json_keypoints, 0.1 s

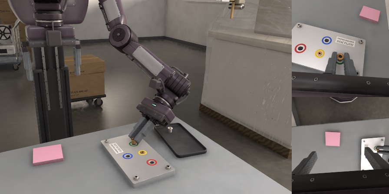R 504 -87 229, 0 0 -100, 0 100 0, 110. L 599 109 36, 14 -77 -63, -98 -19 2, 15. Camera 1201 -211 421, -81 47 -35, 49 87 3
{"right": {"points": [504.5, -86.6, 349.3, 504.3, -151.8, 229.3, 504.3, -21.8, 229.2]}, "left": {"points": [582.2, 200.6, 111.3, 581.8, 105.2, 36.5, 616.4, 112.0, 35.8]}}

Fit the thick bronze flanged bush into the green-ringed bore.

{"right": {"points": [504.5, -86.7, 349.3, 504.4, -151.8, 229.3, 504.4, -21.8, 229.2]}, "left": {"points": [583.2, 201.4, 108.4, 583.9, 105.9, 33.9, 615.9, 112.3, 33.2]}}
